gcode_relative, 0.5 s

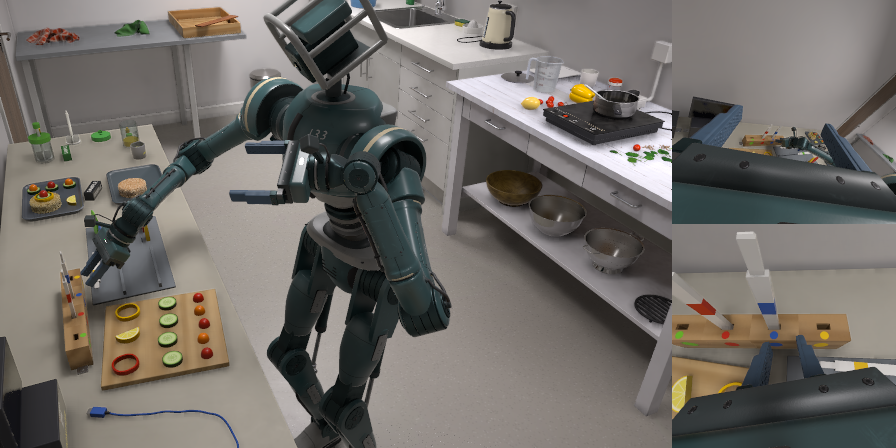R 574 -314 894, 69 -14 -71, -8 -99 11, 34. L 387 197 1331, 67 -74 -7, -69 -65 32, 110. Base. Camera 870 1055 1804, -54 -67 -51, -78 63 0

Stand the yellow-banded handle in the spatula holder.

T1 G91 G1 X-27.1 Y-24.0 Z-6.4 A-7.8 B12.2 C13.3 S30.1
